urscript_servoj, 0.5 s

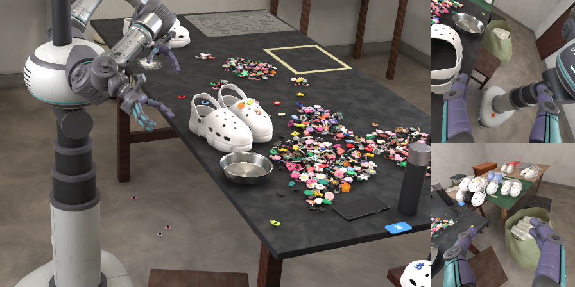R joints 139 9 -115 136 -69 83 154, 96 -500 319, 55 -72 -42, -78 -62 2, 67, tips 0 -40 96, 8 39 97, -8 39 97. L joints 140 27 12 102 29 -65 -10, 306 97 208, -23 -83 -51, -92 2 39, 83, tips 0 50 96, 8 -49 97, -8 -49 97. Torso joints 255. Camera -382 -1885 1004, 36 82 -45, 92 -38 6
servoj([2.4340, 0.1632, -2.0047, 2.3802, -1.2050, 1.4455, 2.6832]) # right
rq_move(49) # right
set_thumb([0.000, -0.040, 0.096]) # right
set_index([0.008, 0.039, 0.097]) # right
set_middle([-0.008, 0.039, 0.097]) # right
servoj([2.4394, 0.4759, 0.2095, 1.7812, 0.5134, -1.1283, -0.1797]) # left
rq_move(0) # left
set_thumb([0.000, 0.050, 0.096]) # left
set_index([0.008, -0.049, 0.097]) # left
set_middle([-0.008, -0.049, 0.097]) # left
set_torso([0.255])

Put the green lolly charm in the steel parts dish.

servoj([2.1349, 0.0644, -1.5305, 2.3999, -0.8224, 1.2780, 2.6564]) # right
rq_move(129) # right
set_thumb([0.000, -0.027, 0.097]) # right
set_index([0.008, 0.025, 0.097]) # right
set_middle([-0.008, 0.025, 0.097]) # right
servoj([2.4422, 0.4754, 0.2091, 1.7806, 0.5135, -1.1305, -0.1773]) # left
set_torso([0.254])
